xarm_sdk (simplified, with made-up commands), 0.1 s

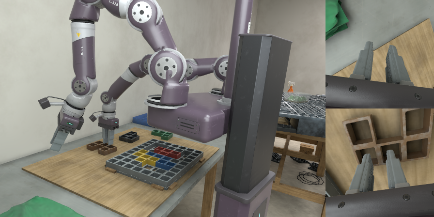R 550 15 54, -1 -1 -100, 99 12 -1, 25. L 350 384 184, 35 24 -91, 87 -44 22, 25. Base. Camera -408 768 496, 62 -75 -21, -76 -65 8
right.set_servo_cartesian([550.3, 15.3, 53.9, -179.3, 0.3, 96.7])
right.set_gripper_position(225)
left.set_servo_cartesian([349.6, 384.4, 184.3, 166.6, -21.4, 67.9])
left.set_gripper_position(225)
base.move(0.0, 0.0, 0.0)

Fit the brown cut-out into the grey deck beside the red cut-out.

right.set_servo_cartesian([549.3, 17.2, 44.8, -179.2, 0.3, 96.7])
left.set_servo_cartesian([349.4, 384.5, 184.3, 166.6, -21.5, 67.9])
